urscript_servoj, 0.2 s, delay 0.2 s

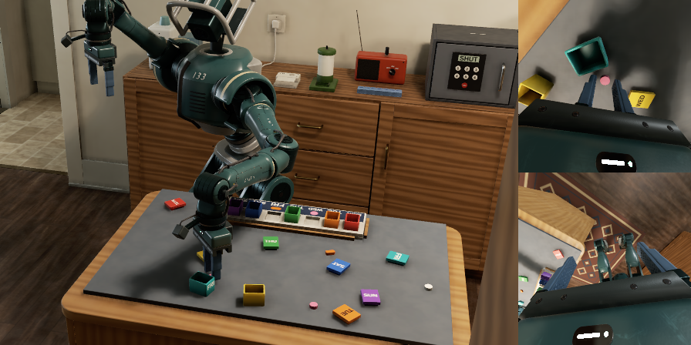R joints 132 4 -100 71 -48 98 -114, 415 31 296, 0 0 -100, 0 -100 0, 110. L joints 70 75 -60 54 79 -96 -28, 413 656 35, -1 0 -100, -9 -100 0, 30. Torso joints 301. Base. Camera 1060 1808 905, -50 -75 -43, -84 54 3
servoj([2.3094, 0.0750, -1.7464, 1.2411, -0.8395, 1.7132, -1.9882]) # right
rq_move(0) # right
servoj([1.2288, 1.3035, -1.0546, 0.9466, 1.3819, -1.6759, -0.4832]) # left
rq_move(186) # left
set_torso([0.301])
set_base([0.000, 0.000, 0.0000])

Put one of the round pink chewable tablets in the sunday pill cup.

servoj([1.2059, 1.3047, -1.0567, 0.9499, 1.3930, -1.6547, -0.4797]) # left
set_base([0.000, 0.000, 0.0004])
